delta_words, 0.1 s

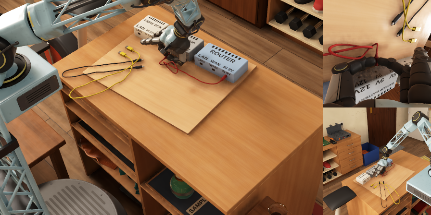R -88 1344 1561, -36 88 30, -67 -47 57, 3, tips 0 -16 158, 30 107 171, 0 11 160, -30 95 176. Camera 1380, -6 72 69, 100 8 0

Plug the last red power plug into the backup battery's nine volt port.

R right 1 up 1 away 2 tipaway 0 close 3t500517489i500502498m500473480r500500500
